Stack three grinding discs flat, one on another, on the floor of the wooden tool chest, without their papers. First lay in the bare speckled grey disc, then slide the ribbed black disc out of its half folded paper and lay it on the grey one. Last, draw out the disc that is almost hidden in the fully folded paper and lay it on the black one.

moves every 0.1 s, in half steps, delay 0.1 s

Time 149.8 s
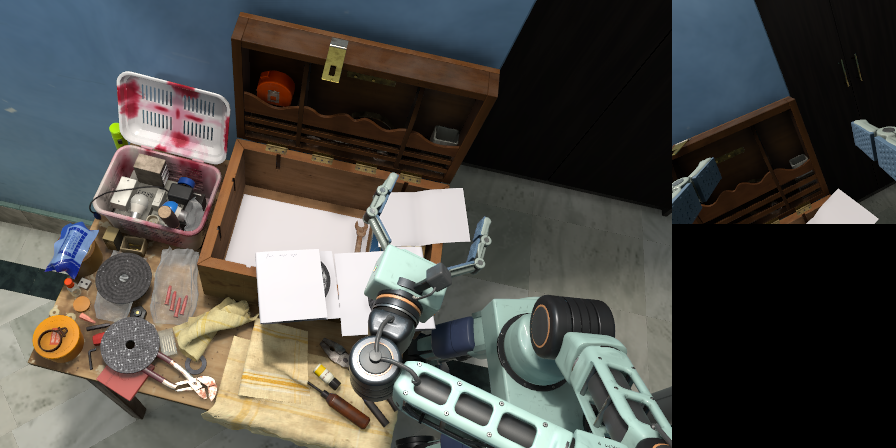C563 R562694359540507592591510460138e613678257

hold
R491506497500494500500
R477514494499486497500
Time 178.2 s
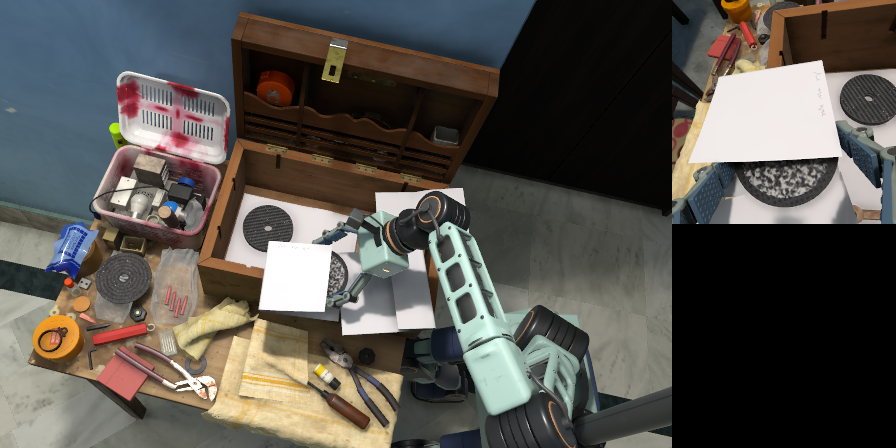C563 R525766357439579496494500600109e585697275

R508498501
hold
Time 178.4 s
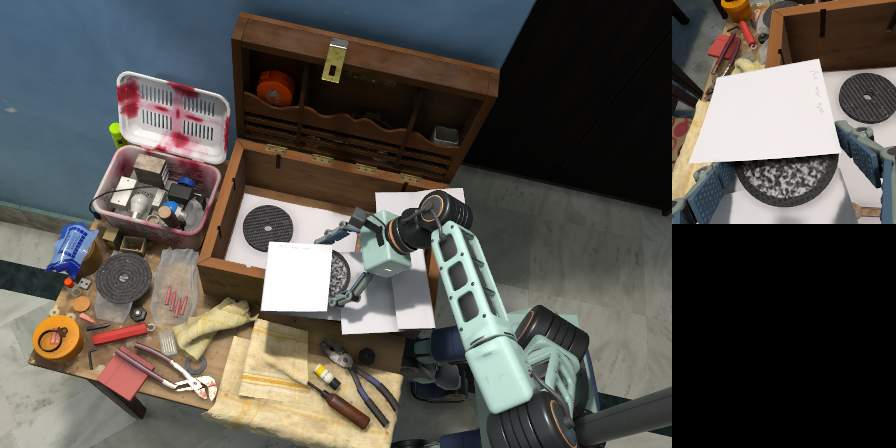C563 R526766358439579496494501600109e585697275

hold
hold
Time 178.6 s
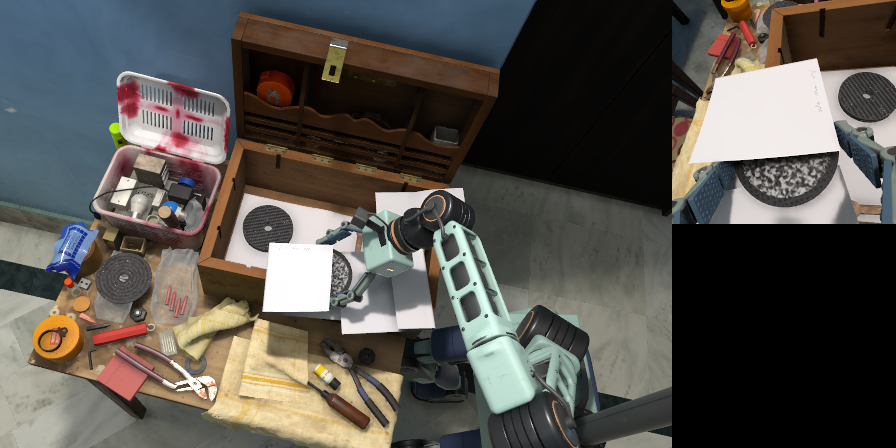C563 R527766358439579496494501600109e585697275

R502494501
R506492500
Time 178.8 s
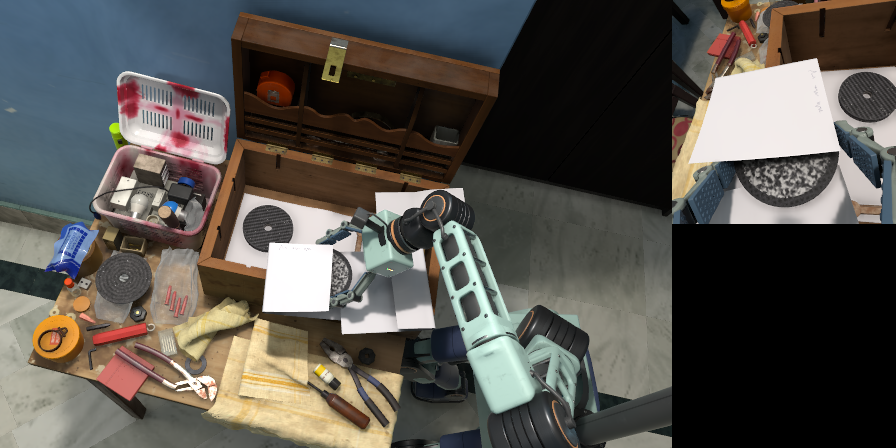C563 R527766358439579496494501600109e585697275

R515494501e499500497
R520496503
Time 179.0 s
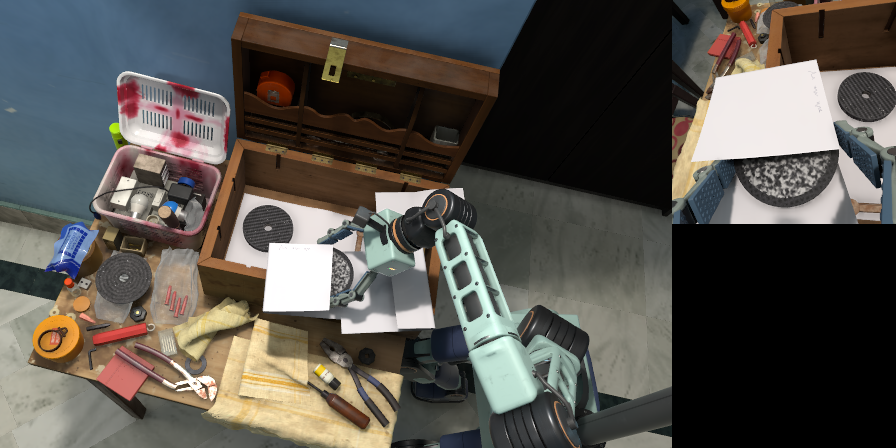C563 R528765358439579496494500600109e586697275

R514498503
hold
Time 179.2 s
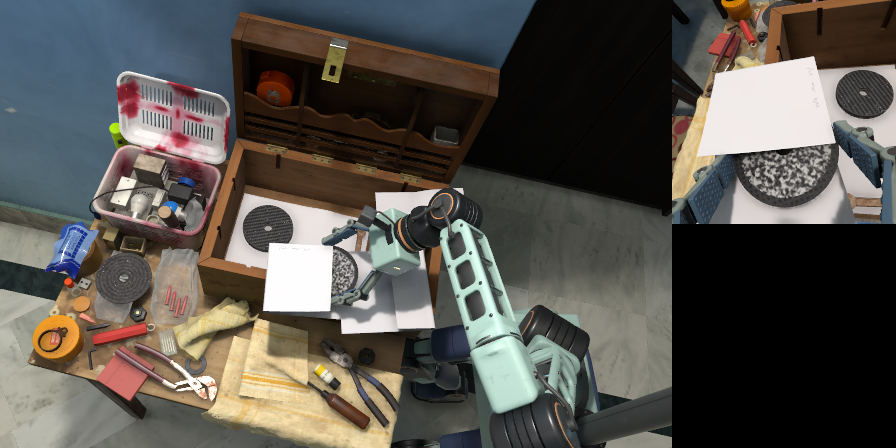C563 R530764358438579496494500600109e585697274

hold
R512498502501500496500
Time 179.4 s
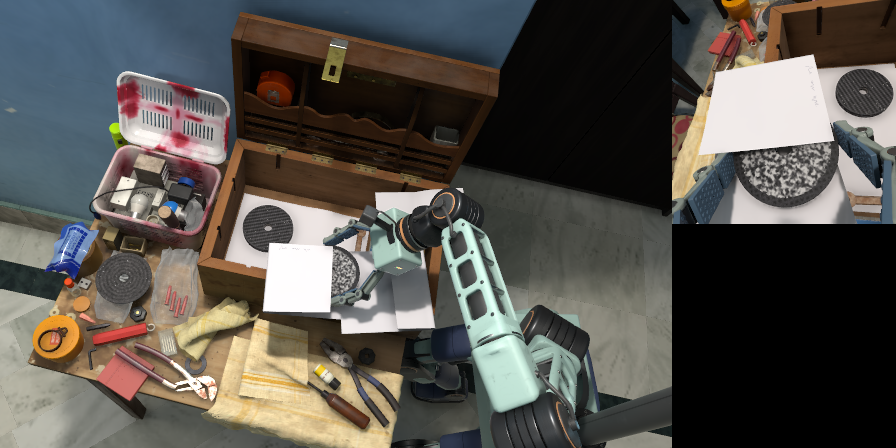C563 R530764358439579496494500600109e586696275

R525494502500500494500
R535492503501500490500e499504496
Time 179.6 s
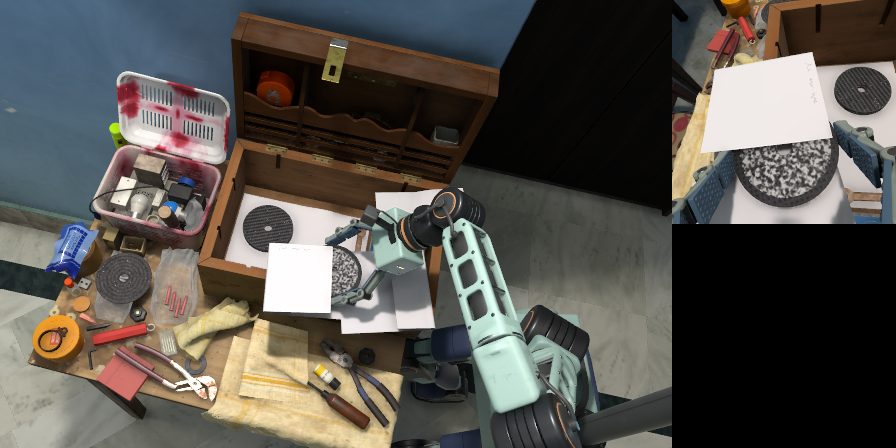C563 R532764358440580497494500600109e586696274

R540490505501500485500e496508494
R545488505501500485500e497504497
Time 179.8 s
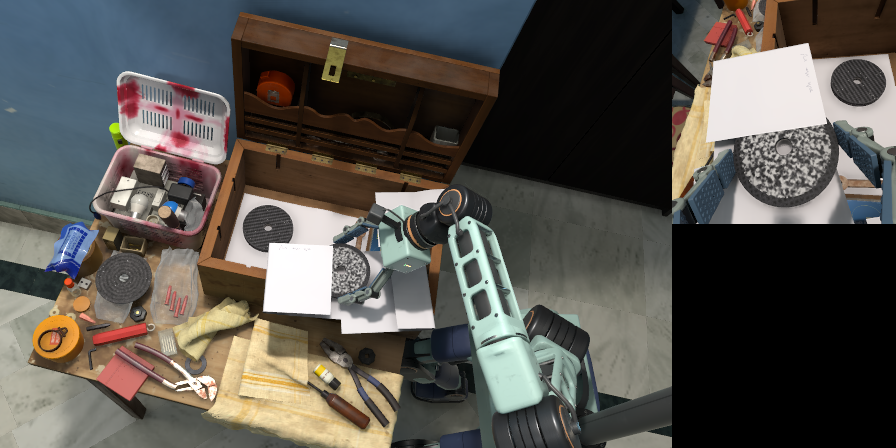C563 R536763359443582497494500600109e586697274

R547486505501500485500
R541484504
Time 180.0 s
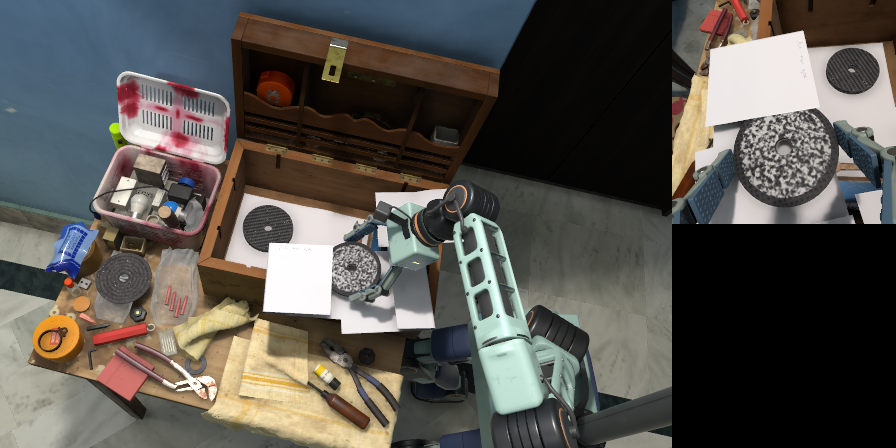C563 R541762359448585498495500600109e586697274

R533480503
R525468502501500504500e509494503
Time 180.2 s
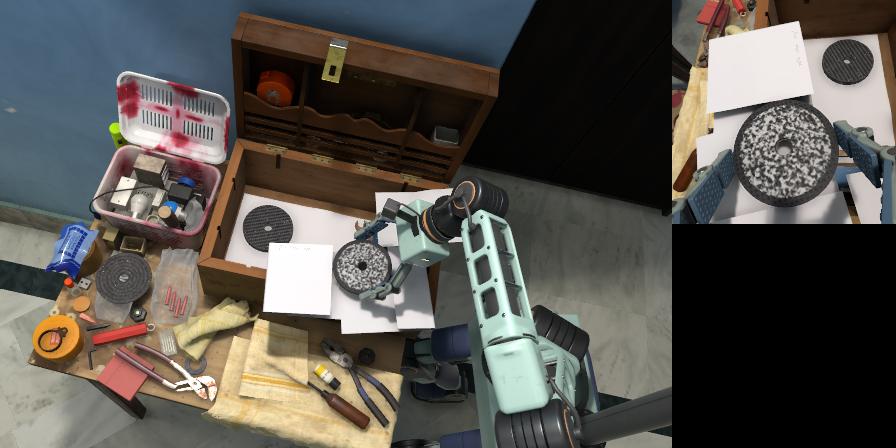C563 R545760360450587498495500600109e586697274

R512458502498498512500e509492503
R504460501499498516500e513488505
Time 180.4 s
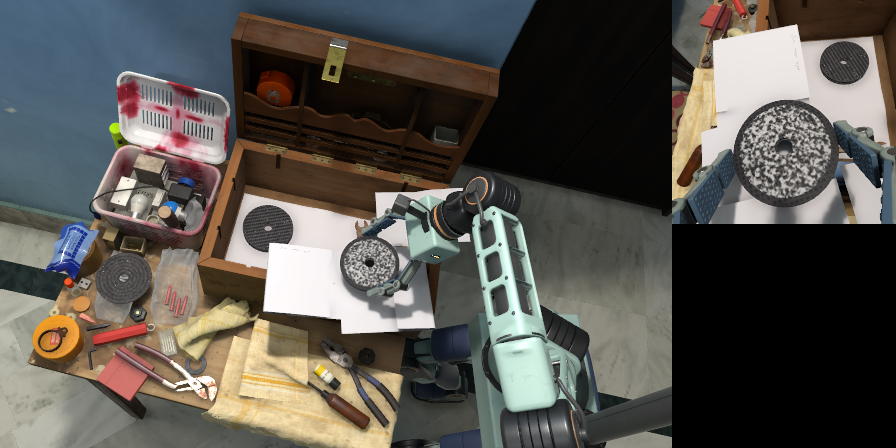C563 R548756360448585498495499600109e588696274

R497468501497500516500
R496482499499500510500
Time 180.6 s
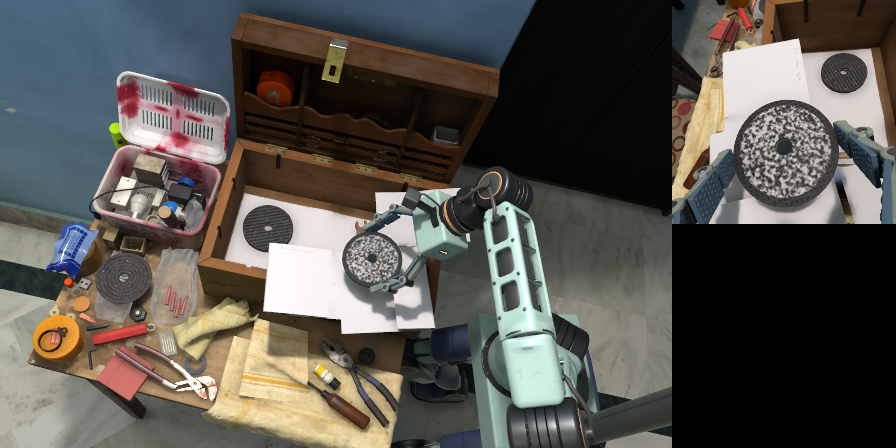C563 R548752360442582497494500600109e589695274

R498494499
hold
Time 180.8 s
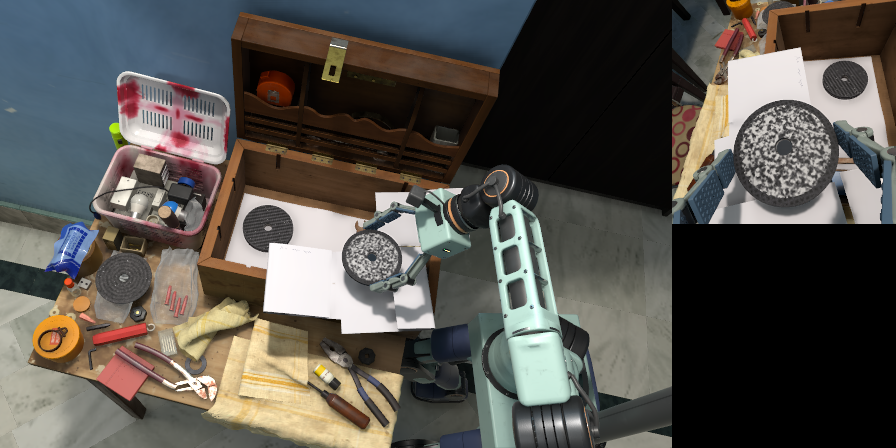C563 R547750360440580496494500600109e590694275

hold
R483500513500504500500
R462502529500506500500e486492523
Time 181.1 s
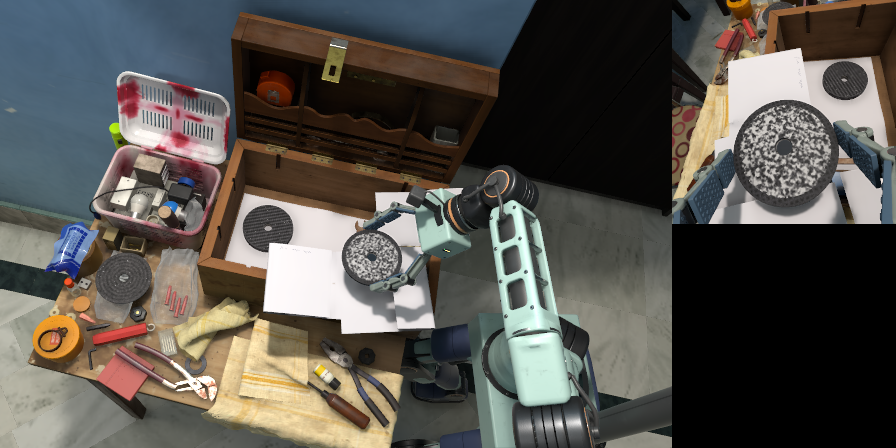C563 R547750360440580496494500600109e590694274

R443502548500510500500e477488536
R429502558501512503500e474488544
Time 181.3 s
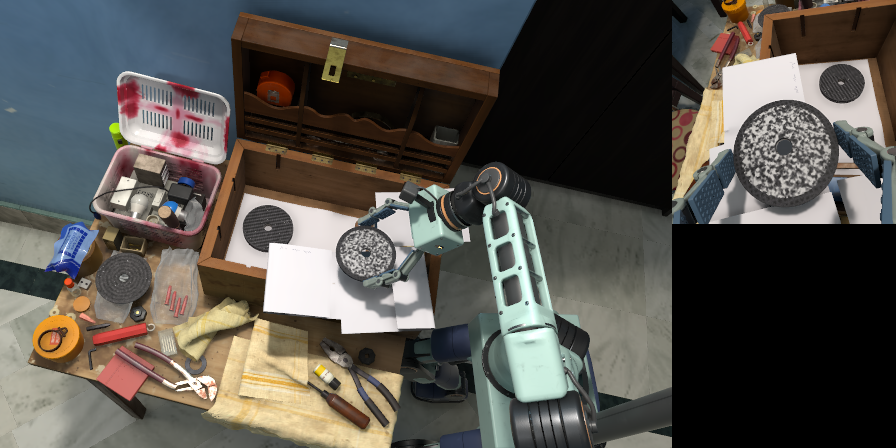C563 R543750363440580498496500600109e589693277

R418502567501514503500e470490549
R415502570501514503500e465496552
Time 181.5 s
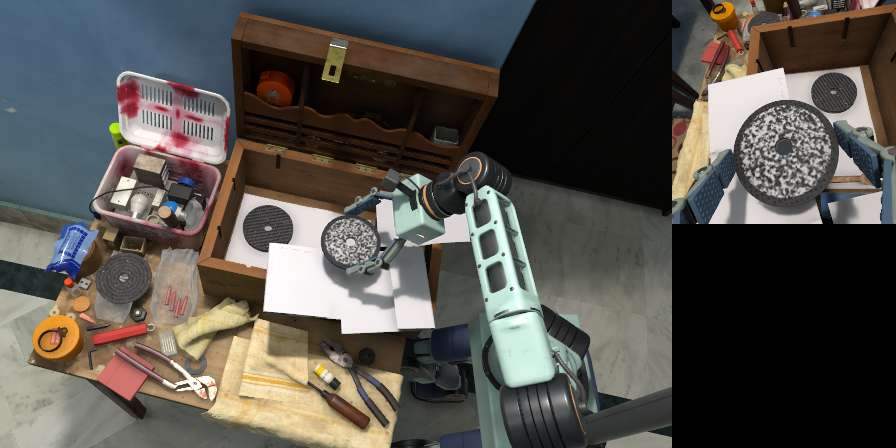C563 R536751369440580500500501600109e586691282

R415502570501514503500e459500552
R415502570503516503500e455506550
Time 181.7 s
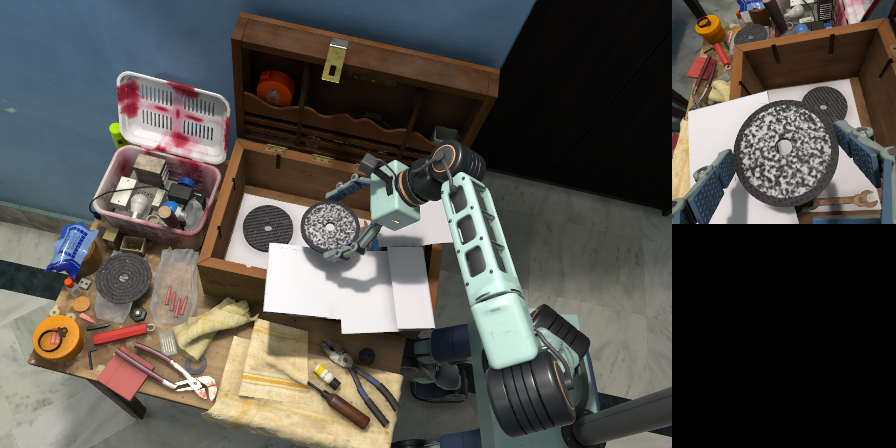C563 R526751377440580502505501600109e582690288

R415506570503516503500e452514549
R417514569501514503500e447524550
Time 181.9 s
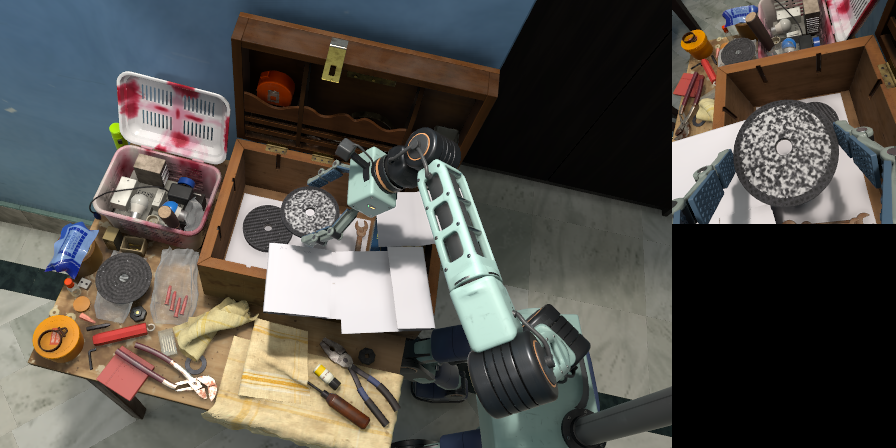C563 R517751384440580506511501599109e577691294

R429540558501512503500
R444570546501510503500
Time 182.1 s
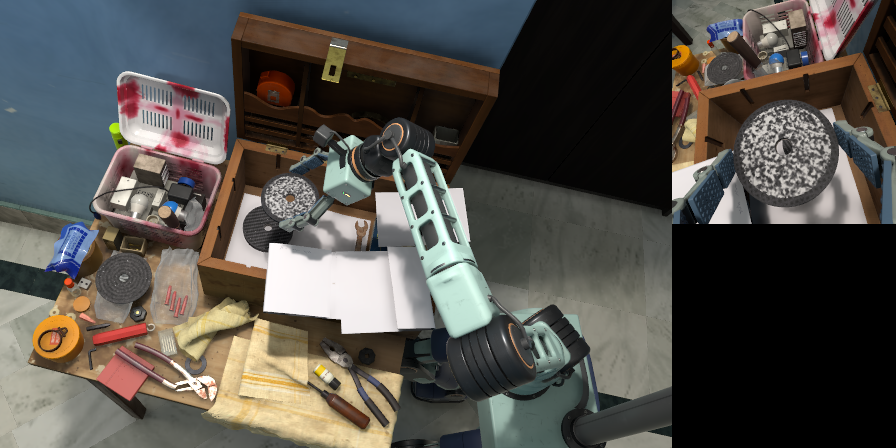C563 R508753392440580509516501599109e571693300

R468590527503508503500
R490604511
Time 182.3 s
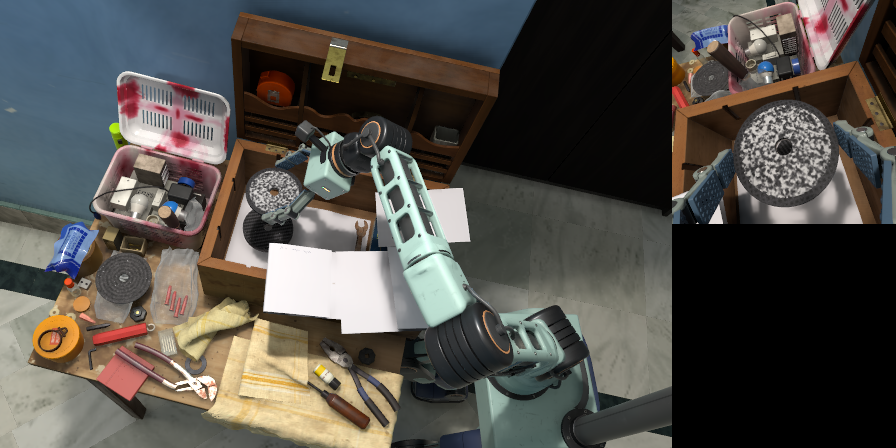C563 R501760397440579511519501598109e566697304

R500608500
R502610501e463540509
